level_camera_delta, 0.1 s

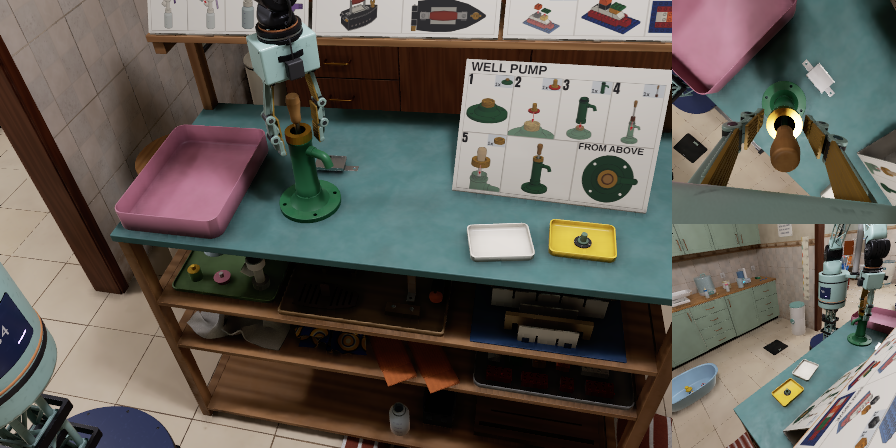R -161 742 1102, 1 100 0, 89 0 45, 80. Base. Camera 935, -7 67 74, 99 11 0

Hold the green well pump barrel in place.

R513478476500500501500 B500500500
